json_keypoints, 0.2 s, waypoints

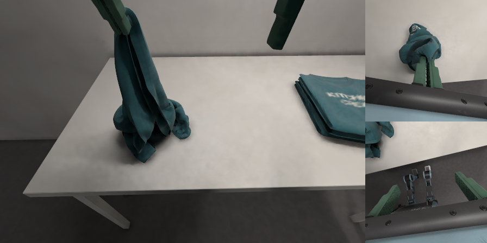R 399 -166 1156, 0 0 -100, 0 -100 0, 110. L 530 100 1130, 42 -13 -90, -24 -97 3, 4. Base. Head -1 47. Camera 223 -2 1214, 68 -1 -73, -2 -100 0
{"right": {"points": [399.1, -166.2, 1275.9, 399.0, -101.2, 1155.9, 399.0, -231.2, 1155.9]}, "left": {"points": [480.1, 115.2, 1238.2, 527.1, 87.9, 1130.5, 532.9, 111.2, 1129.8]}, "base": [0.0, 0.0, 0.000], "head": [-0.019, 0.823]}

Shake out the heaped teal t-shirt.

{"right": {"points": [398.8, -166.2, 1275.9, 398.9, -101.2, 1155.9, 398.9, -231.2, 1155.9]}, "left": {"points": [476.4, 121.1, 1277.0, 535.1, 90.9, 1176.3, 540.4, 110.1, 1175.5]}, "base": [-0.2, -0.1, 0.000]}
